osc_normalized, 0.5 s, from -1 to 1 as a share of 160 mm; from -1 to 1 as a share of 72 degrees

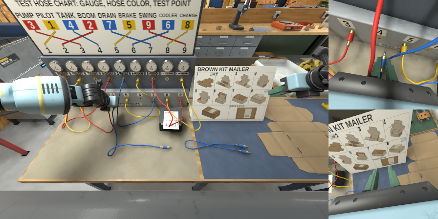R 504 -439 262, 57 0 -82, 0 -100 0, 27. L 604 280 87, 56 1 -83, 1 -100 -1, 14. Base. Head 0 47. Camera 141 0 552, 68 0 -73, 0 -100 0

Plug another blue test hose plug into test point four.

[0.000, 0.000, 0.000, 0.000, 0.000, 0.000, 0.52, 0.092, 0.107, -0.037, 0.000, 0.000, 0.000, 1.00, 0.000, 0.000, 0.000, 0.000, 0.000]
